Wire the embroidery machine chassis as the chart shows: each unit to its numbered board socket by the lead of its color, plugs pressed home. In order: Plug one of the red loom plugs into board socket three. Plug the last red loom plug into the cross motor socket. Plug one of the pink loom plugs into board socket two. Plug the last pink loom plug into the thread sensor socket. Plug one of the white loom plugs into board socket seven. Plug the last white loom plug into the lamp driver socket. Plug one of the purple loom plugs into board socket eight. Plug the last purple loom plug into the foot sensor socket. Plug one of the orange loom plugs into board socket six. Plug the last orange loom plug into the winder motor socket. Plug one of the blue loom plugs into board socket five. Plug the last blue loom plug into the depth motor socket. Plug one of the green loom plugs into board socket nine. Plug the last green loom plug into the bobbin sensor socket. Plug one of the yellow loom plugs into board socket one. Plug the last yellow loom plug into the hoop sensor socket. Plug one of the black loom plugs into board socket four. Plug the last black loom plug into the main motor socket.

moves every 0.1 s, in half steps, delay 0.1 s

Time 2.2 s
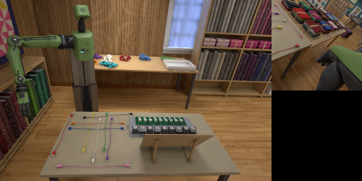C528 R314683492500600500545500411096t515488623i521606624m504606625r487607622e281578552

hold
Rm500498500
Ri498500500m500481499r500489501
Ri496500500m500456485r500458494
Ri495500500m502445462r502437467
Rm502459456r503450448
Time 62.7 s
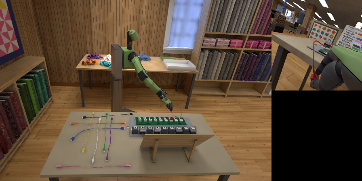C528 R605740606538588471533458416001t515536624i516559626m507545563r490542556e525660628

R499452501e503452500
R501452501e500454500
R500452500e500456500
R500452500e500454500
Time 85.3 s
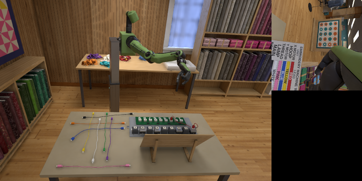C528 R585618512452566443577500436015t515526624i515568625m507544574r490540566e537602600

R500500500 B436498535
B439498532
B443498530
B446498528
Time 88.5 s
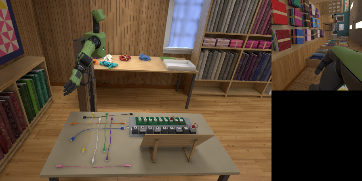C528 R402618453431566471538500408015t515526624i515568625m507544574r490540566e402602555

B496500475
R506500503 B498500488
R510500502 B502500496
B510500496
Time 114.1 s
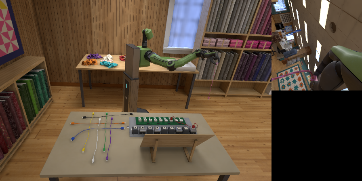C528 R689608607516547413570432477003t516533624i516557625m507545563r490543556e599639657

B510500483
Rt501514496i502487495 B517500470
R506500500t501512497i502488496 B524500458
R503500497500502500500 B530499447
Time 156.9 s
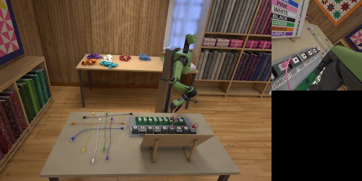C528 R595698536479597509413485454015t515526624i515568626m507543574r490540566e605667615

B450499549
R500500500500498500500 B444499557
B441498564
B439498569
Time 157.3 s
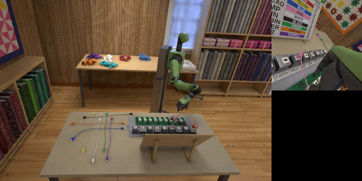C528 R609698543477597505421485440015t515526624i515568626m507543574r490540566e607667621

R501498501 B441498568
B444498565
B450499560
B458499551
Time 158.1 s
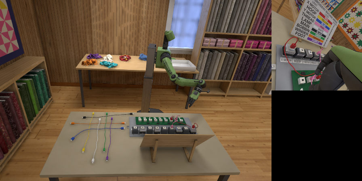C528 R636697563477597498444485419015t515526624i515568626m507543574r490540566e610667636

B494501502
B487501501
B479501500
B472501499
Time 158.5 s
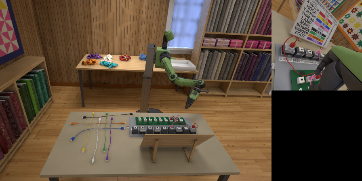C528 R633698563477597498444485419015t515526624i515568626m507543574r490540566e607667637

B466501499
B459501498
B454501498
B448501497
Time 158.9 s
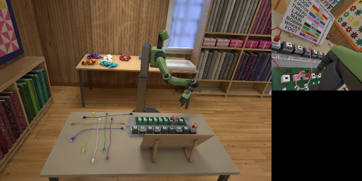C528 R615698564477597498443485419015t515526624i515568626m507543574r490540566e591667639

B444501497
B440501497
B436501497
B433501496
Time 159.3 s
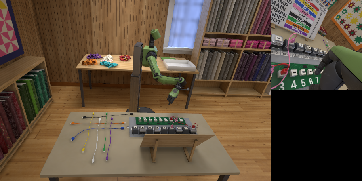C528 R587698568477597498442485420015t515526624i515568626m507543574r490540566e566667642

B431501496
B429501495
R499498501 B428501496
B428500496
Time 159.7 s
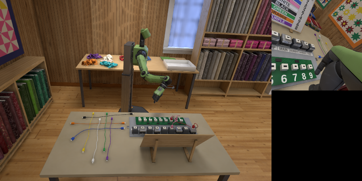C528 R548698573477597499440485421015t515526624i515568626m507543574r490540566e525667648

B429500496
B431500495
B432500494
B435500495
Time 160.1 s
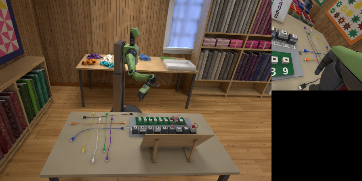C528 R519697577477597499439485422015t515526624i515568626m507543574r490540566e501667652

B438500495
B442500495
R503500500500500500500 B446500495
B451500496
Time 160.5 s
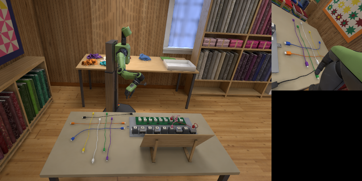C528 R490697582477597499438485423015t515526624i515568626m507543574r490540566e472667658

B457500496
B463500496
B469500497
B475500498
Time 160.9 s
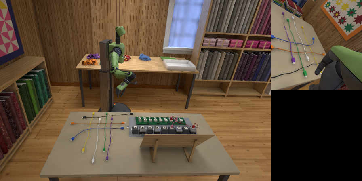C528 R470697586477597500437485424015t515526624i515568626m507543574r490540566e452667661

B482500498
B490500499
hold
B503500497
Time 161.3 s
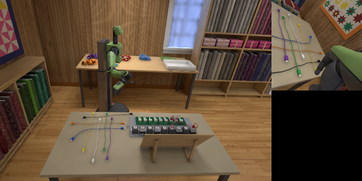C528 R463697587477597500437485424015t515526624i515568626m507543574r490540566e443667663

B508500493
B514500489
B520500485
B525500481
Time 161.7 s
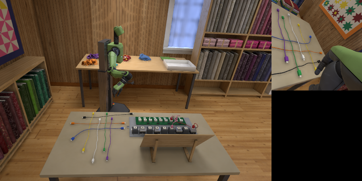C528 R464697585477597500436485425015t515526624i515568626m507543574r490540566e445667662

B531500477
R500500500500502500500 B536499474
B541499471
B545499470
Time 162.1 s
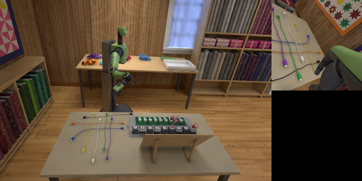C528 R463697580477597502430485430015t515526624i515568626m507543574r490540566e449667658

B549499468
R500500500 B553498464
B557498461
B561498460
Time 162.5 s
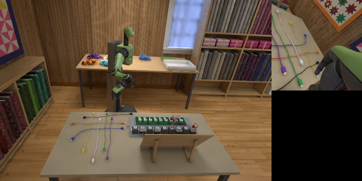C528 R463697571477597504423485438015t515526624i515568626m507543574r490540566e457667651

B564497458
B566497456
B569497456
B570497455
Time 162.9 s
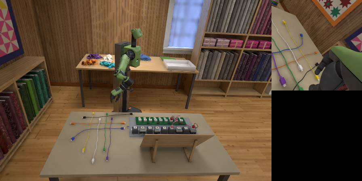C528 R461697558478597507415485449015t515526624i515568626m507543574r490540566e468667636

B572497453
B573497453
B574496452
B574496451
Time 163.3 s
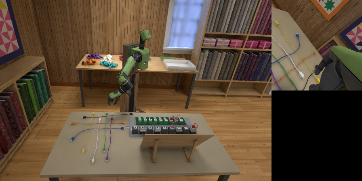C528 R459697547479597510409485460015t515526624i515568626m507543574r490540566e474667626

B574496453
B572497455
B572497455
B570497455
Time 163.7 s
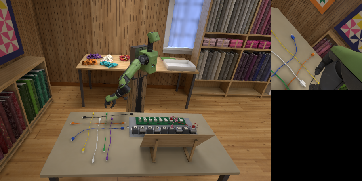C528 R454697535481597513405485474015t515526624i515568626m507543574r490540566e480667611

B567497456
B565497458
B563497460
B559497462
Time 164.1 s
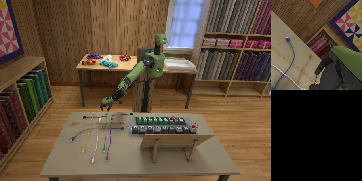C528 R446697524483597516402485489015t515526624i515568626m507543574r490540566e485667593

B555497465
B552498468
B548498471
B544498473
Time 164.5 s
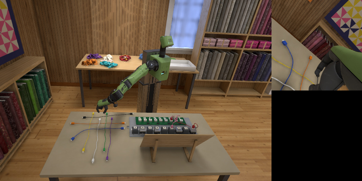C528 R441697518485597517401485498015t515526624i515568626m507543574r490540566e486667584

B539498475
R500500500 B533499480
B529499483
R503500500 B523499486
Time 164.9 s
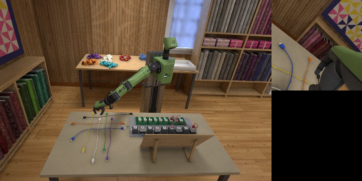C528 R436698512486597518401485506015t515526624i515568626m507543574r490540566e486667574

B518499490
B512499494
R500498503 B507499496
hold
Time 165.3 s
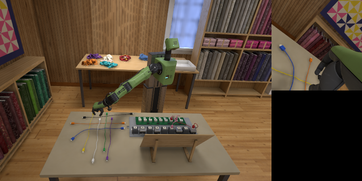C528 R436698510487597519401485508015t515526624i515568626m507543574r490540566e486667571

hold
hold
hold
hold
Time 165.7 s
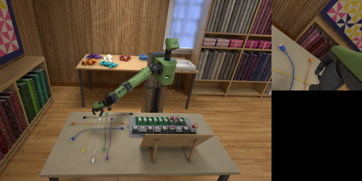C528 R435698510487597519401485508015t515526624i515568626m507543574r490540566e486667570

hold
hold
hold
hold
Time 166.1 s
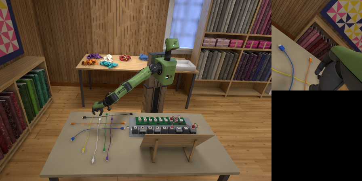C528 R435698511487597519402485509015t515526624i515568626m507543574r490540566e486667570

hold
R480522494504486502500 B500500500
R459548486510472505500
R442568486513460507500
R435576490517454509500
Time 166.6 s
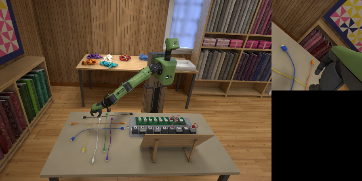C528 R431703509484596521401484498015t515526624i515568626m507543574r490540566e486668571

R437574509525454506500
R450564531537462504500
R473534556545478499500
R499504572550498492500
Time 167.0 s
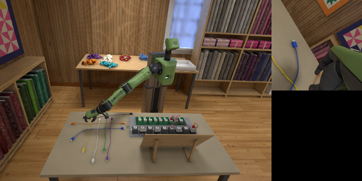C528 R417718512472590532408484464015t515526624i515568626m507543574r490540566e486671573

R526478580551512487500
R546466581550520486500
R560470578544524491500
R564486571537524501500
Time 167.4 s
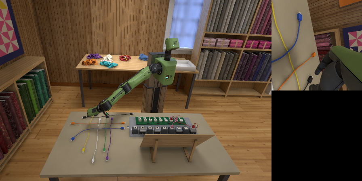C528 R422715529481574564406505467015t515526624i515568626m507543574r490540566e485670574

R547518547519512515500
R523544525504500524500
R510536513497496517500
hold
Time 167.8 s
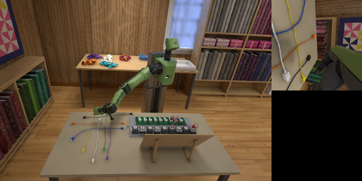C528 R431717540481562576403501476015t515526624i515568626m507543574r490540566e483677580

hold
hold
R501522501494506497500
R503546503490512495500
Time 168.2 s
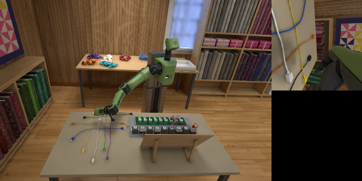C528 R431719541479562576403498475015t515526624i515568626m507543574r490540566e483678581

R503558503490512495500
R503558500490506495500
R503552500492502497500
R501538501494498500500
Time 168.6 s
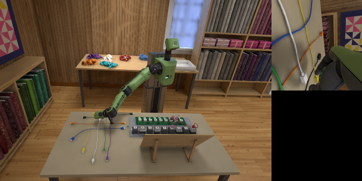C528 R432730541487568573402500482015t515526624i515568626m507543574r490540566e487681579

R500520500497498500500
hold
R501500499
Rt500505500i500495500
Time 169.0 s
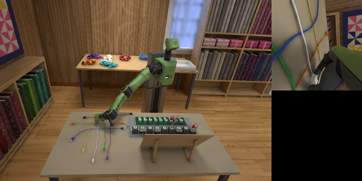C528 R432736541487570571402500482015t515526624i515568626m507543574r490540566e488683579

Rt500506500
Rt500506500i500494500
Rt500505500i500494500
Rt500505500i501494500
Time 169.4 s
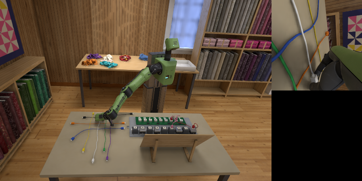C528 R432736541487570571402500482007t515531625i515563626m507543574r490540566e488683579

Rt500505500i501494500
Rt500502499i500496499
R500500500t501507497i501492497m500500499r500500498
Rt501512496i502487495m500500497r500500497
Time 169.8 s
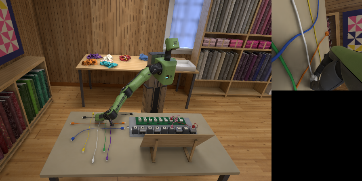C528 R432736541487570571402500482003t515533625i516559626m507543574r490540566e488683579

Rt501514495i502487495
Rt501514496m500500497r500500497
Rt502514496m500500497r500500497
Rm500500497
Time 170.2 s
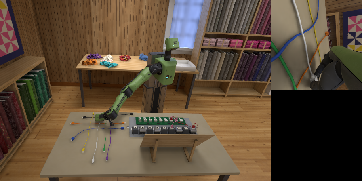C528 R432736541487570571402500482002t515534624i516558625m507543571r490540563e488683579

Rm500500497r500500497
hold
R500494500m500500497r500501497
R499466496501500501500
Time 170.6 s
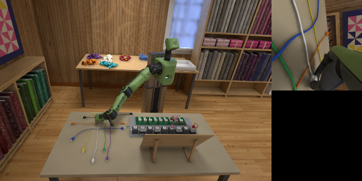C528 R432736541487570571402500482002t515534624i516558625m507543568r490540559e488683579

R495432489501500504500m500500497r500501498
R487408471497490508500
R482396451491478511500
R479392437487470512500m500501498r500501499
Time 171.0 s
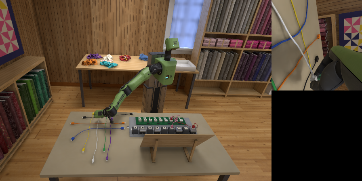C528 R431723537482569570402497479002t515534624i516558625m507544564r490542557e485678579

R481392430484466515500
R488390429484462518500
R496388429485460519500
R506388431485460519500
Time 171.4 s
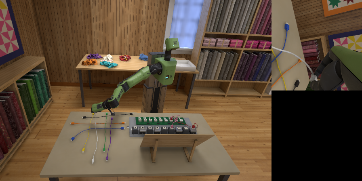C528 R426699522459573554412482456002t515534624i516558625m507545563r490543556e479669580

R515388434487460521500
R523386437488458522500
R532388440489458524500
R543390446491460525500
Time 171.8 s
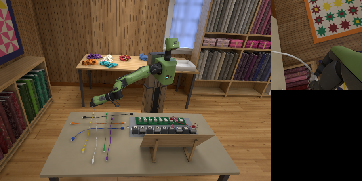C528 R428674507434569530433465435002t515534624i516558625m507545563r490543556e475660582

R552390451491460525500
R562394455492460527500
R569396460493460528500
R577400466493460528500
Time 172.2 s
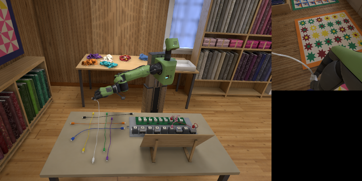C528 R438650495417555503464450421002t515534624i516558625m507545563r490543556e472651584

R583406471495460530500
R591412477496460531500
R592422484498464530500
R584436490498468524500
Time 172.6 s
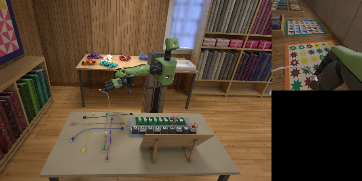C528 R456628488410535475501443418002t515534624i516558625m507545563r490543556e470641586

R567452495499474520500
R538474497500486511500
hold
hold
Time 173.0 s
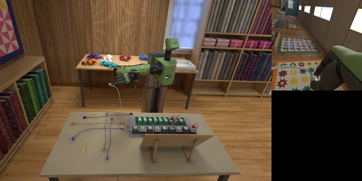C528 R470617486412522458524444421002t515534624i516558625m507545563r490543556e469636587

Rt503514496
hold
hold
hold
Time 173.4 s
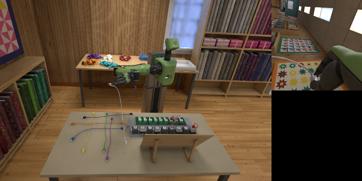C528 R470617486412521458524444421002t515534624i516558625m507545563r490543556e469636587

hold
hold
hold
hold
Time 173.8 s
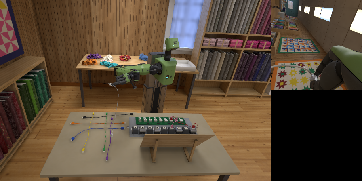C528 R470617486412521458524444421002t515534624i516558625m507545563r490543556e469636587

hold
hold
hold
hold
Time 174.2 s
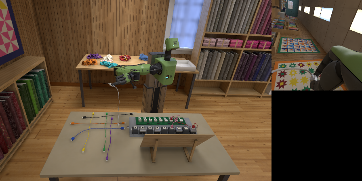C528 R470617486412521458524444421002t515534624i516558625m507545563r490543556e469636587

hold
B497500500
B491500499
B481500497
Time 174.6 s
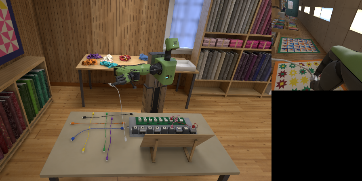C528 R470618486412521458524444421002t516534624i516558625m507545563r490543556e469636589

B472500495
B463500493
B455500492
B448501492
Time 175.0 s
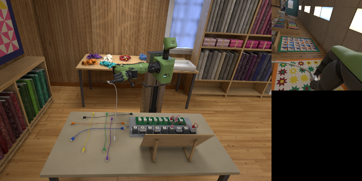C528 R465618497411521459524444420002t516534624i516558625m507545563r490543556e464636599

B443501491
B438501492
B434501492
B432501492
